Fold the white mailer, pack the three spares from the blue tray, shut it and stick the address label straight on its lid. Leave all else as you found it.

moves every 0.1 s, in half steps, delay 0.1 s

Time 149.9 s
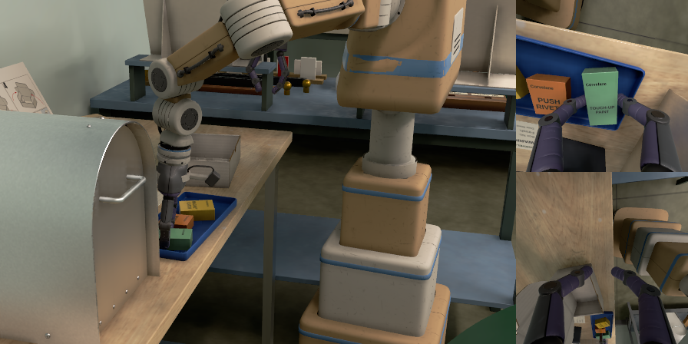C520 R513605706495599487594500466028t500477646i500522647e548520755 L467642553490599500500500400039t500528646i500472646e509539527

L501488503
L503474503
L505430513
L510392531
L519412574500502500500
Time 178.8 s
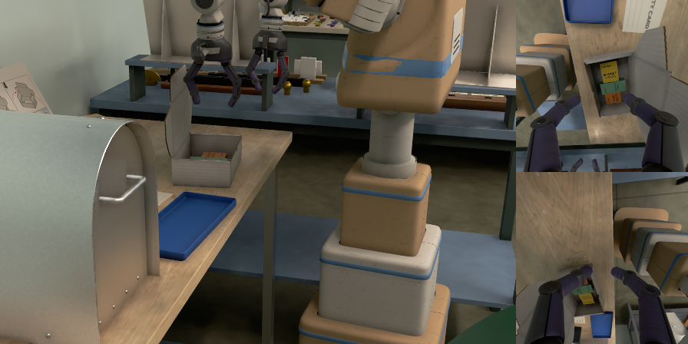C520 R513605706495599487594500466028t500477646i500522647e548520755 L483599643503599513403500523065t500541646i500459647e488513582

B500500502
B499500512
B499499529
B498498545
B498498552
B498498550
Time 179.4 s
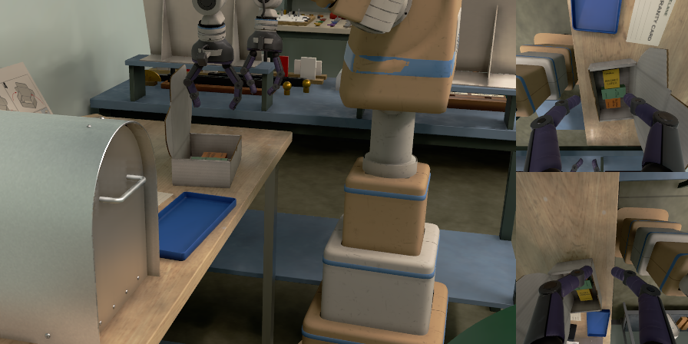C520 R509605700496599487597500474028t500477646i500522647e540520752 L484599635502599513401500515065t500541646i500459647e494513575

B498498539
B499499521
hold
L504498502500500500500
hold
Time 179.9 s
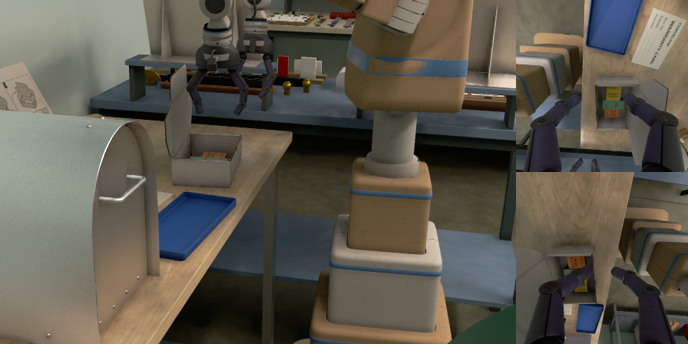C520 R504605691498599487599500485028t500477646i500522647e529520746 L487599623501599513400500504065t500541646i500459647e504513565

hold
R473478507500498500500 L482482507500502500500t500498500i500502500
R441458515500496500500 L459468514500506500500t500488500i500512500
R426452518500494500500 L450464519500508500500
R427454516500494500500e496466461 L449468517501506503500t500488500i500512500
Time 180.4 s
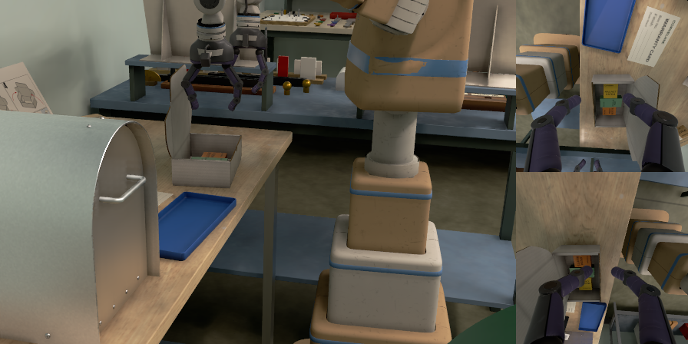C520 R498601693498599486599500487028t500477646i500522647e529517745 L482596625502599513400501506060t500538646i500462647e504512568

R428456514499494502500e494462449 L445478515t500496500i500504500
R425462510501496503500 L442488511t500492498i500512497
R423478505 L441492513t500495500i500505500
R419492499 L443496514i500504500
R429508497 L454508510t500495499i500508498
